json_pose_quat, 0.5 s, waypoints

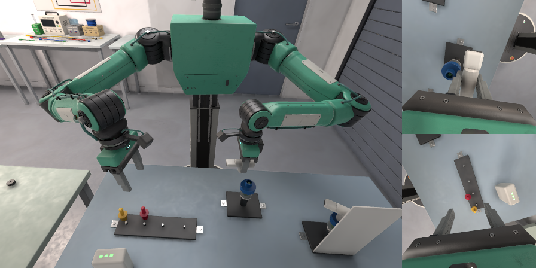R 590 -260 244, 4 14 -99, 96 -27 1, 66. L 496 81 167, 0 0 -100, -100 8 0, 30. Camera 958 -109 676, -78 7 -62, 7 100 2
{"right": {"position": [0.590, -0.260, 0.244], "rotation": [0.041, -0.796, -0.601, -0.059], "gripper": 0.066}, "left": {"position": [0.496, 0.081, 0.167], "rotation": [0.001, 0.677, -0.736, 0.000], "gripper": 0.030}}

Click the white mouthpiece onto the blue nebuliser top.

{"left": {"position": [0.499, 0.108, 0.174], "rotation": [-0.002, 0.603, -0.798, -0.003], "gripper": 0.022}}
